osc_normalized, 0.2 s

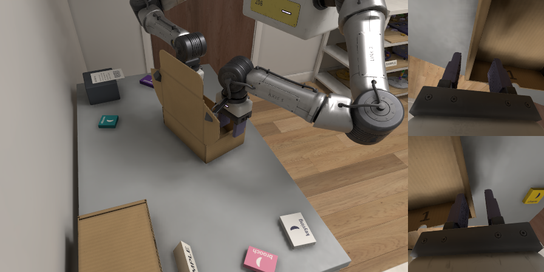R 422 -37 92, 1 -18 -98, 7 -98 18, 31. L 415 187 86, 0 0 -100, 5 -100 0, 48. Base. Camera 884 669 633, -46 -60 -66, -80 60 1

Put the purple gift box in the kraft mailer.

[-0.005, -0.246, 0.098, 0.046, 0.013, 0.080, -0.41, 0.123, 0.212, 0.121, 0.003, 0.002, -0.179, -0.30, 0.000, 0.000, 0.000]
